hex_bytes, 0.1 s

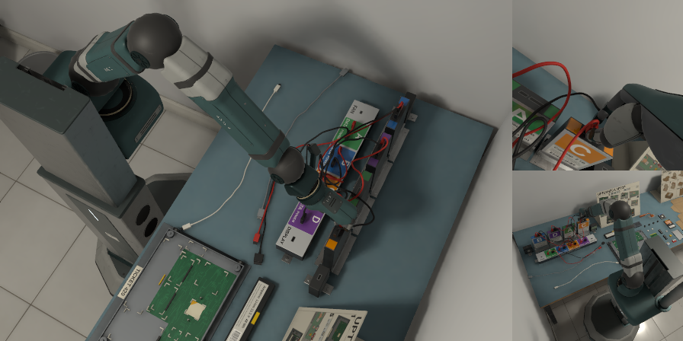R 104 1258 489, 9 100 1, 82 -7 -57, 0, tips 13 38 125, 18 54 126, 7 45 63. Base. Camera 1431, -7 89 45, 100 7 0

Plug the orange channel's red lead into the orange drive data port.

80C8018018028027E4FFF8008008008007F3800800800800800800800
